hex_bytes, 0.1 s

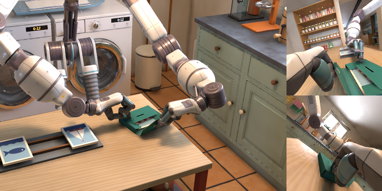R -24 896 1489, 67 73 15, 66 -68 33, 0, tips 30 55 100, 27 53 151, 8 54 93. L 102 888 1407, -59 81 0, 63 46 62, 0, tips 30 -54 100, 26 -59 154, 8 -55 93. Base. Camera 937, 2 47 88, 100 -4 0

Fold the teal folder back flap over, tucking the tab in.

800800800800800800FFF80080080080080080080080080080E80184E8087F5820FFF800800800800800800800800800800800800
